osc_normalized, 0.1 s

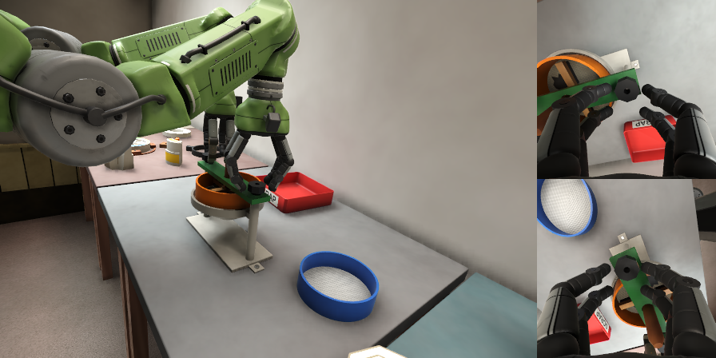R 441 -88 167, 0 0 -100, -93 35 1, 40, tips 18 -28 146, 18 28 147, -18 28 147, -18 -28 147. L 444 85 167, 0 0 -100, 27 96 0, 40, tips 18 28 147, 18 -28 146, -18 -27 146, -18 27 146. Base. Camera 161 -502 355, 56 75 -34, 82 -56 11

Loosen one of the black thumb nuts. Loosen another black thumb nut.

[0.015, -0.015, -0.002, 0.000, 0.001, -0.308, 0.36, 0.000, 0.000, 0.000, 0.000, 0.000, 0.000, 0.000, 0.000, 0.000, 0.000, 0.000, 0.000, -0.015, -0.018, -0.003, 0.001, 0.001, -0.309, 0.37, 0.000, 0.000, 0.000, 0.000, 0.000, 0.000, 0.000, 0.000, 0.000, 0.000, 0.000, 0.000, 0.000, 0.000, 0.000]
